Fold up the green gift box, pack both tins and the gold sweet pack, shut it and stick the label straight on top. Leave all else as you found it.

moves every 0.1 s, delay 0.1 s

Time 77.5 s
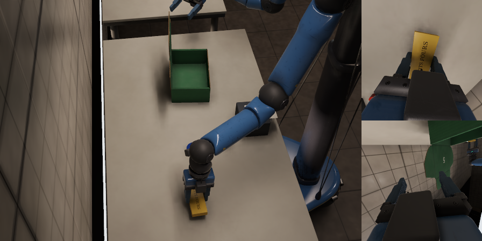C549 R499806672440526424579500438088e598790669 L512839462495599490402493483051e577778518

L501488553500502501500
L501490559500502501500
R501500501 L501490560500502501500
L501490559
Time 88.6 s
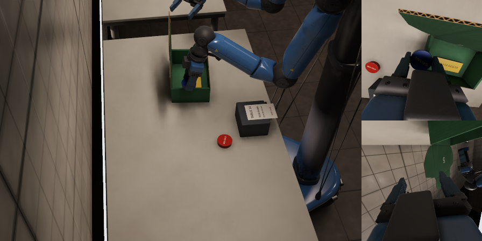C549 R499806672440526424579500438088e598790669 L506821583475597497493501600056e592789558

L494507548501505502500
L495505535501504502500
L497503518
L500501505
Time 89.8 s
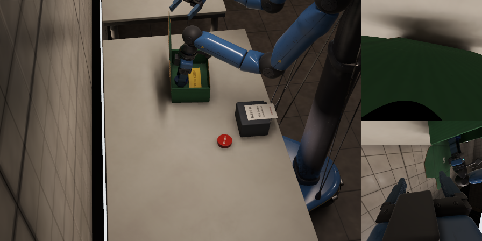C549 R499807672440526424579500438088e598790669 L499840599481598500498500600056e582785564

L501525500
L501518500
L500509500
hold
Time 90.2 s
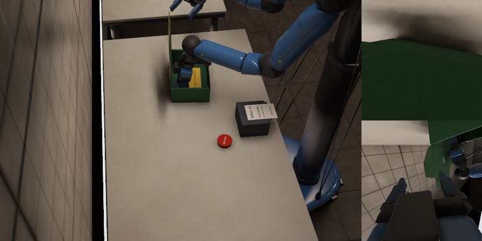C549 R499806672440526424579500438088e598790669 L499847599481598501499499600056e582785564

hold
hold
L499500500500500500500
hold
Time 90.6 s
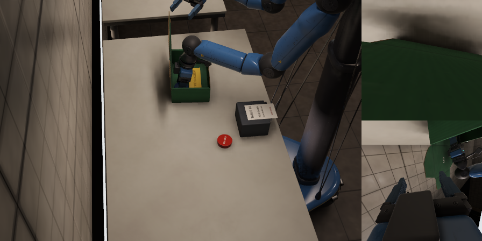C549 R499806672440526424579500438088e598790669 L499847599481598501499499600056e583785564

hold
L500500500
hold
hold
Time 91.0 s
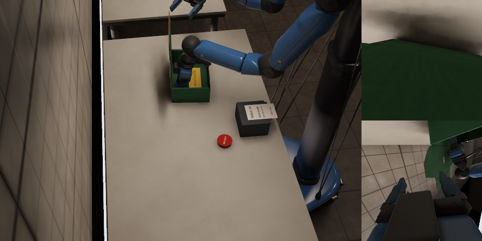C549 R499806672440526424579500438088e598790669 L499847599481598501498499600056e582785564

hold
hold
hold
L500500500500500500513
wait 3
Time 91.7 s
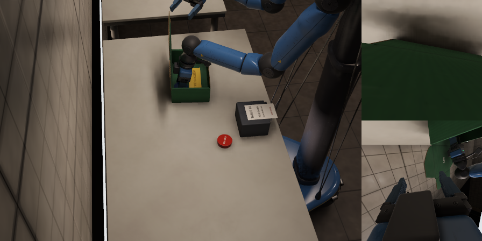C549 R499806672440526424579500438088e598790669 L499847599481598501499499600067e582785564

hold
L500499500
L501498500
L501492499499500500500
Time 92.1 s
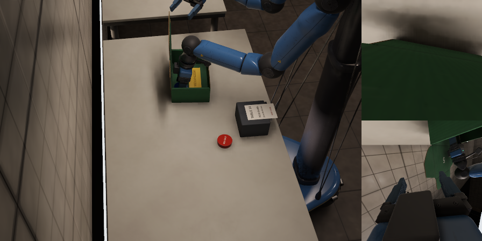C549 R499806672440526424579500438088e598790669 L499847599481598501499499600069e582785564

L502483498
L504471499499500501500
L507462500500500503500
L510458500500500505500
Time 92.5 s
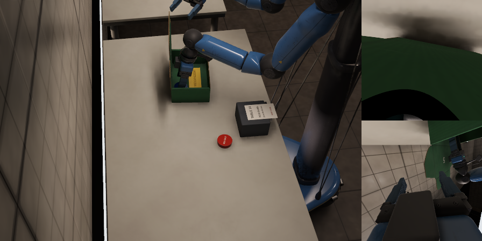C549 R499807672440526424579500438088e598790669 L500835598478598500499500600069e585786563

L513459498500500506500
L519473481500498503500
L525490461500496500500
L528498450500495498500
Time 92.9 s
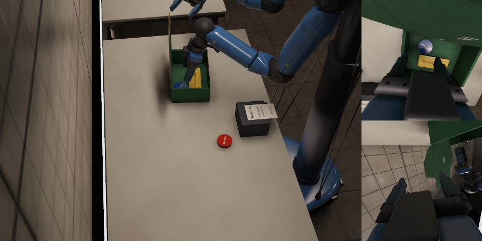C549 R499807672440526424579500438088e598790669 L509823590473596499496500600069e594789558

L528499448500495498500
L528499449500495498500
L529500450500494498500
L529504451499494498500
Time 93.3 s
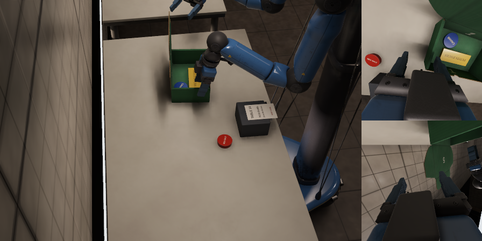C549 R499806672440526424579500438088e598790669 L521822567476597498488499599069e608792551

L528508451499495498500
L527513451500495498500
L527517451500495498500
L527521452499495498500
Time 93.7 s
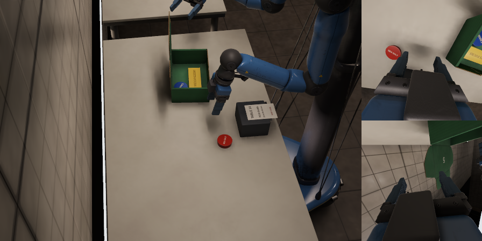C549 R499806672440526424579500438088e598790669 L533828546479598497480499598069e622792549

L526522455499495498500
L522519462500496498500
L516515471500496499500
L509509484
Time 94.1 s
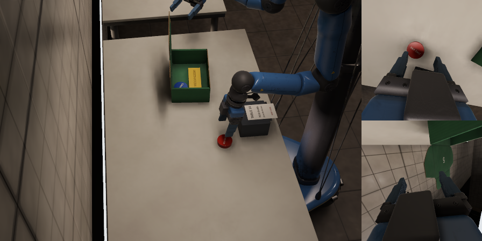C549 R499806672440526424579500438088e598790669 L543836529482598496474499597069e629791553

hold
hold
hold
hold
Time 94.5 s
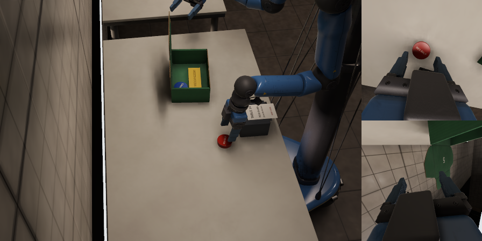C549 R499806672440526424579500438088e598790669 L543836528482598495473500596069e630790554

hold
L499500500
L499500501
hold
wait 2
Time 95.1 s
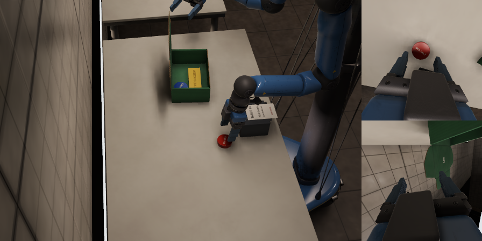C549 R499806672440526424579500438088e598790669 L543837528482598495473500596069e630790554

L497509497500500500507
L493518495499499500500
L493521496
L496521498
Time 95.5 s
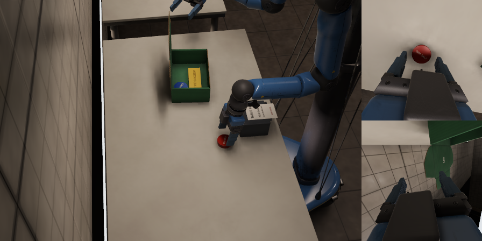C549 R499806672440526424579500438088e598790669 L541843527482598494472501596076e628791553

L499518499
L500513499
L500507500
hold
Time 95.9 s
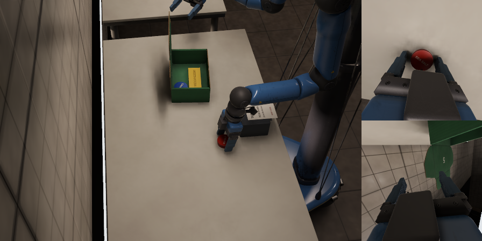C549 R499806672440526424579500438088e598790669 L540849527482598494472501596076e628791553

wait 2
L501500500500500500494
hold
L500499500
L500499500500500500494
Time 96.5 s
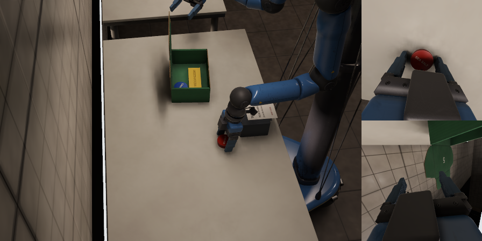C549 R499806672440526424579500438088e598790669 L541849527482598494472501596070e628791553

L500500500500500500494
L500500500500500500494
L500500500500500500494
L500500500500500500494
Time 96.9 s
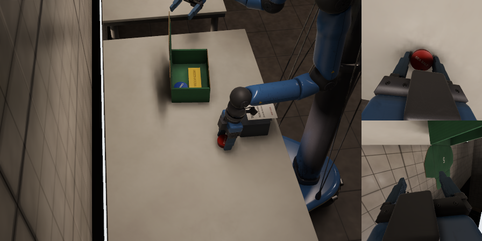C549 R499806672440526424579500438088e598790669 L541849527482598494472501596058e628791553

L500500500500500500494
hold
L500496500
L500489500500500500494
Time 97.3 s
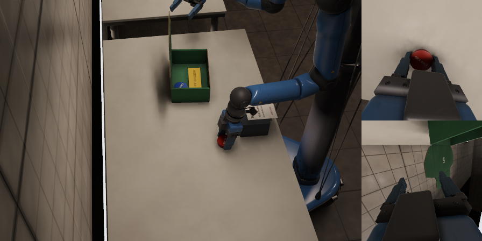C549 R499806672440526424579500438088e598790669 L541849527482598494472501596056e628791553

L500482500
L500475500
L495471512500501500500
L487471533500503501500
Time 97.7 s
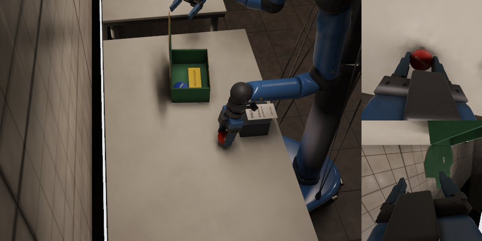C549 R499806672440526424579500438088e598790669 L540840527482598494473501596056e627791553

L481472548500504501500
L479472553500504501500
L478475554501504501500
L478480556501505502500
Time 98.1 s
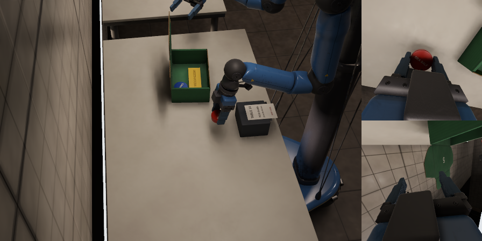C549 R499806672440526424579500438088e598790669 L532827548480598494478501598056e619792549

L477486557501505502500
L477492558501505501500
L477497559500505501500
L477500559500505502500
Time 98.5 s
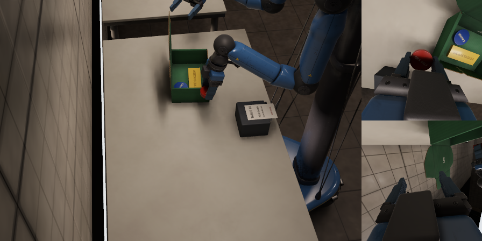C549 R499806672440526424579500438088e598790669 L522822573477597496485501599056e605791552

L476501560501505502500
L476502559501505502500
L476502559500505502500
L477502559500505502500
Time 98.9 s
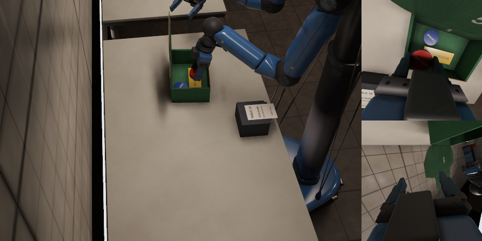C549 R499806672440526424579500438088e598790669 L512823599475597497492501600056e591788563

L479501554501504501500
L483500542501503501500
L489500527501503501500
L496500511
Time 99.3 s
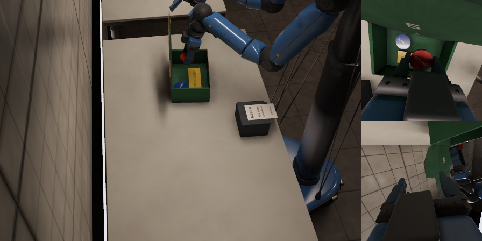C549 R499807672440526424579500438088e598790669 L504823620473596499498501600056e582782574

hold
hold
hold
hold
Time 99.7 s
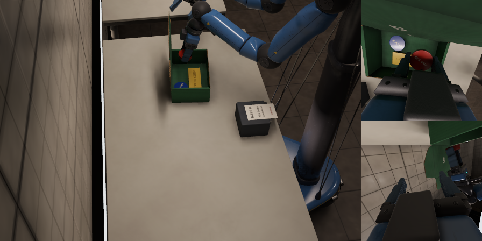C549 R499806672440526424579500438088e598790669 L504823622473596500499500600056e582782574

L493513500500499497500
L488525500500499494500
L489530500500500494500
L492531500500500496500
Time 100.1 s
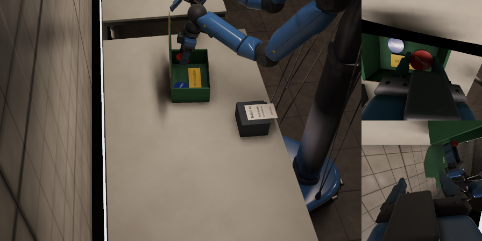C549 R499806672440526424579500438088e598790669 L500831622478598499498500600056e577780576

L496531500
L500530500
L501525500
L501518500
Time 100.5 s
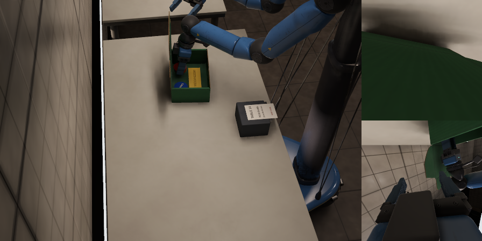C549 R499806672440526424579500438088e598790669 L499845622481598499498501600056e575778577

L500509500
L500503500
hold
hold
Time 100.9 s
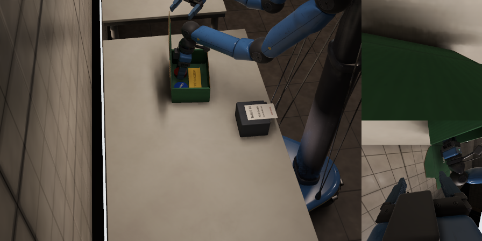C549 R499806672440526424579500438088e598790669 L499848622481598499498501600056e575778577

L500500500500500500513
hold
hold
hold
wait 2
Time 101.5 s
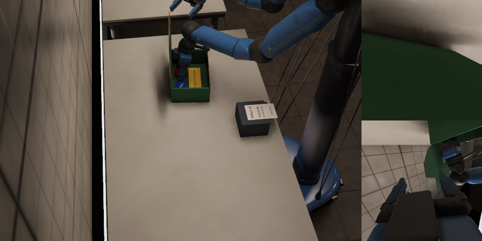C549 R499806672440526424579500438088e598790669 L499848622481598499498501600069e575778577

L501494500
L501484500
L502472500500500501500
L504463500500500502500
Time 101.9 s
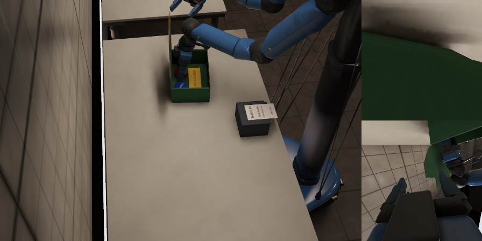C549 R499806672440526424579500438088e598790669 L499842622480598499498500600069e576779576

L508458500500500504500
L511457500500500506500
L514466490504495503500
L515480473513487496500
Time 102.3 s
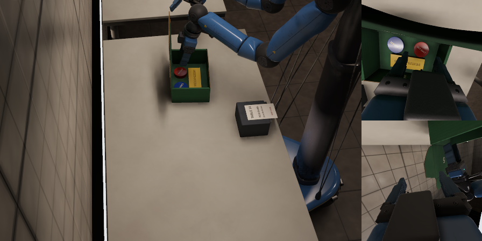C549 R499806672440526424579500438088e598790669 L504824620474597501495497600069e582783573

L515490461519481491500
L515493457521479490500
L514493457521479490500
L514492459521480490500
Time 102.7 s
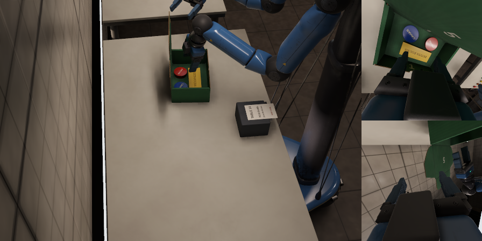C549 R499806672440526424579500438088e598790669 L510820603484595525464471588069e590788559

L514491461521480490500
L512491462520480490500
L507492464520480490500
L503493468521480490500
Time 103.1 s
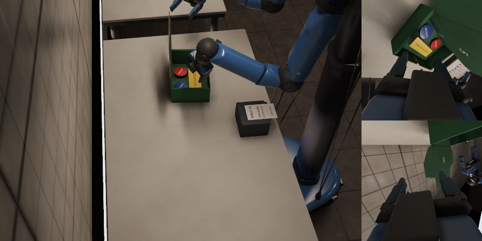C549 R499806672440526424579500438088e598790669 L515816586486585550435454560069e599791550

L499493470521479490500
L495493472520479490500
L493493474520480490500
L491493476521480490500
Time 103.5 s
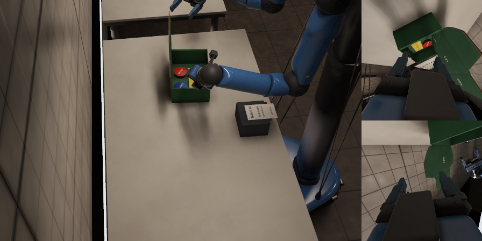C549 R499806672440526424579500438088e598790669 L513813573479569570414453520069e602791547

L489493477521480490500
L487493478520480491500
L486493478520479491500
L486494477521479490500
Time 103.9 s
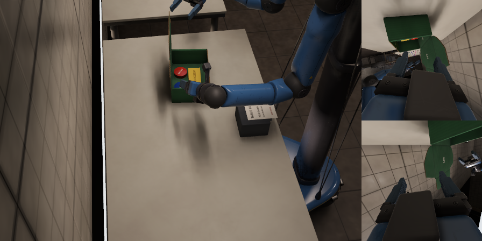C549 R499806672440526424579500438088e598790669 L508810563463549579408467478069e603791545

L485494477521480490500
L485494477521480491500
L487494478518481492500
L490496482514485493500
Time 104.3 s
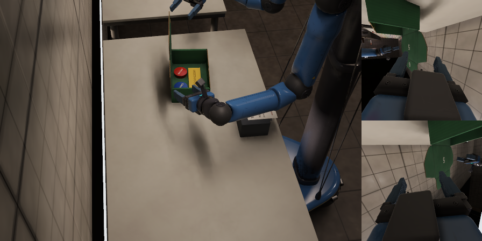C549 R499806672440526424579500438088e598790669 L501807552445530578417492445069e604791544

L493497489509491495500
L497498496504496498500
hold
hold
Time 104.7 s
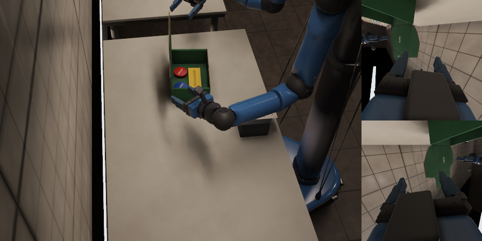C549 R499806672440526424579500438088e598790669 L500806550440526575422501437069e605791544

L500500500
R499500499500501500472 L499500500500499501494
R491500497499505501500 L492500502501495501500
R482500495498509502500 L484500504502490502500
R473499493497515503500 L474500505503485504500
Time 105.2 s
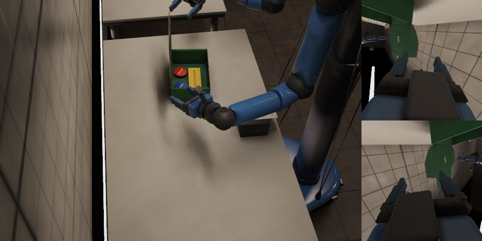C549 R496807671436524427575500434077e599790667 L497806550435525572425500433069e606791545

R466500491497518504500 L468500507503482504495
R466500487497515503500 L468500511503485503500
R471500483498510502500 L471500515502489503500
R484500482499505501500 L483500518
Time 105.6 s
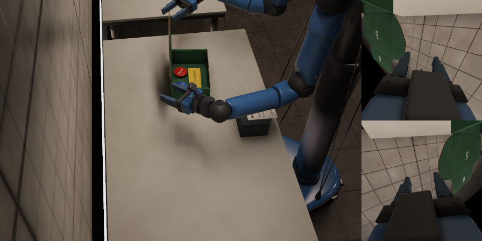C549 R482806666421518442559500420060e599791664 L484806554420518557442500419060e606791547

R498499484 L498500517500498500500
R508499490500502500500 L508500510500498500500
R513499496500503500500 L512498504500497501500
R517499497500503500500 L513499502500498500500
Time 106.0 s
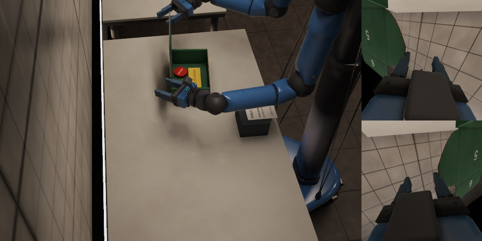C549 R481807661418518445555500417059e604791661 L483807560417517553446500416059e610792548

R518499496500504500500 L510499503500498500500
R518500492500505500500 L506500503
R519501489499505500500 L503500503
R518501485499504500500 L502500504
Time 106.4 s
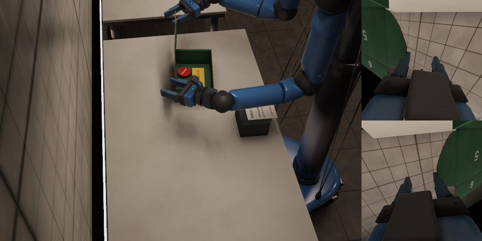C549 R489806660414518452549500413058e615792657 L486806559415517550449499414058e614792549

R516500484500504500500 L501500504500500500500
R513500485500505500500
R510500485500502500500
R503499482500487500500
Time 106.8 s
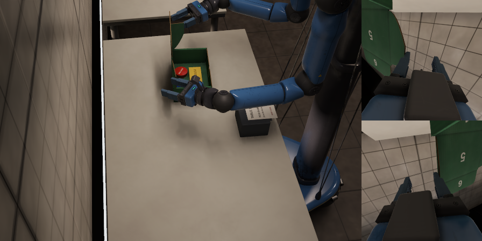C549 R496806654411518457544500410060e624791654 L487807560415517550449500414060e614792549

R497499480500473500500
R494498484500471500500
R495499487500475500500
R497499488500479500500
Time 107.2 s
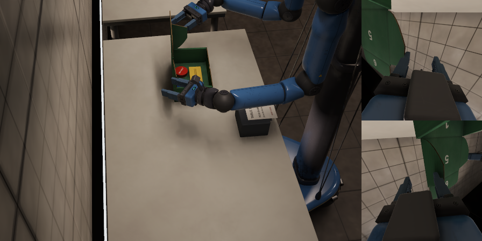C549 R495806646431518429572500430060e607792659 L487807560415517550449500414060e614792549

R498499486499479500500
R496499481500473500500
R495499477500467500500
R495500478500470500500 L499500501
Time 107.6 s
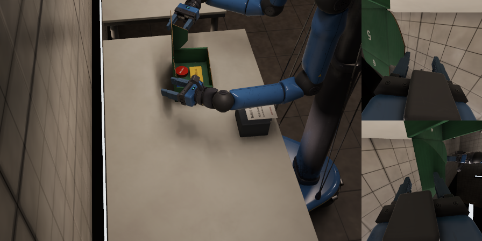C549 R493806639463517409593500462060e586787667 L487806560415517550449500414060e614792549

R495500481500476500500
R496500483501481499500
R497499485501486500500
R499499491500493500500
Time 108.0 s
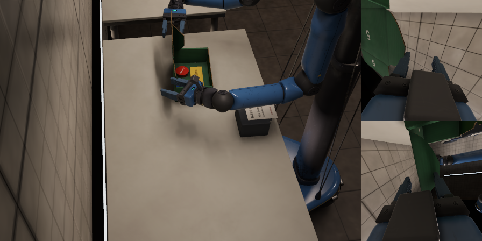C549 R491806631497517402600500497060e567778669 L486807560415517550449500414060e614792549

R501500497500498500500
hold
hold
hold
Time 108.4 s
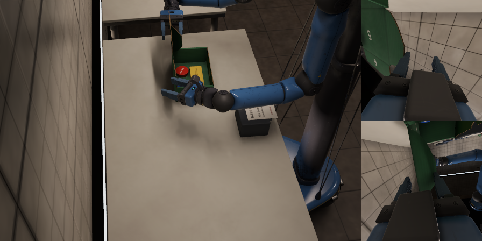C549 R491806630502517402600500502060e566777669 L487807560415517550449500414060e614792549

hold
R499500500
R499500501
hold
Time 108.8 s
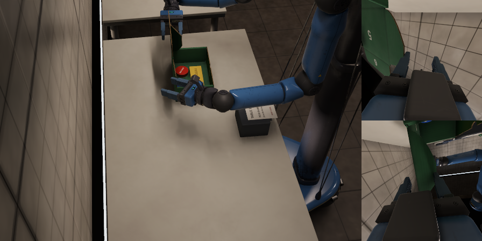C549 R491806630501517402600500501060e565777669 L487807560415517550449500414060e614792549

hold
hold
R499500499500499499460
R499500498500497499460
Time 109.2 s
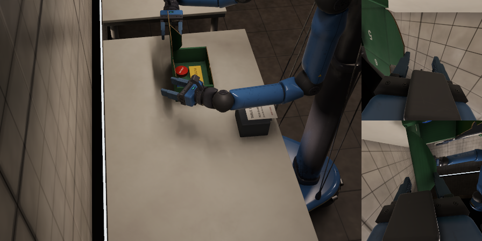C549 R491806630502517402600500502060e565777669 L487807560415517550449499414060e614792549

R499500498500497499460
R499500498500497499500
R499499498500497500500
R499499498500498500460
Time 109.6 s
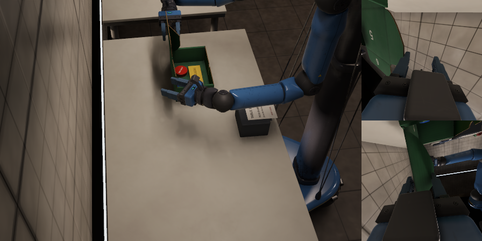C549 R490806629507517402600499507034e561774669 L487807560415517550449500414060e614792549

R499500499500499499466
R500500499 L501500500
L504500501500499500500
L509500502500498500500
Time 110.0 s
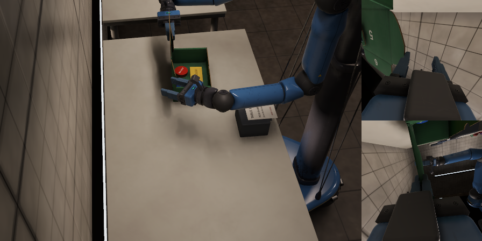C549 R490806629509517402600498509008e559773669 L487807561415517550450500414060e615792549

L513500505500497500500
L515500508500496500500
L516500511500496500500
L516500513500495500500
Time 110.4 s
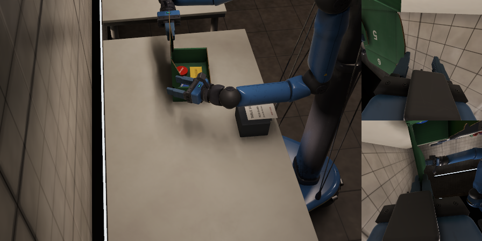C549 R490806629509517402600498509008e559773669 L493806563412517545455500411059e624791551

L513500514500495500500
L509500515499498500500
L502500518499513500500
L496499519500527500500
